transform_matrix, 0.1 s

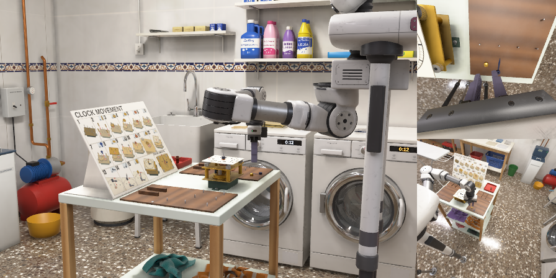R 534 -152 67, 0 0 -100, 26 -96 0, 24. Base. Camera 53 1456 403, 37 -91 -16, -93 -38 0
matrix: 0.965 0.263 -0.002 0.534 0.263 -0.965 0.003 -0.152 -0.001 -0.004 -1.000 0.067; gripper: 0.024
base: 0.000 0.000 0.000

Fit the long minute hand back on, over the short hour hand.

matrix: 1.000 0.012 0.000 0.521 0.012 -1.000 0.004 -0.180 0.000 -0.004 -1.000 0.038
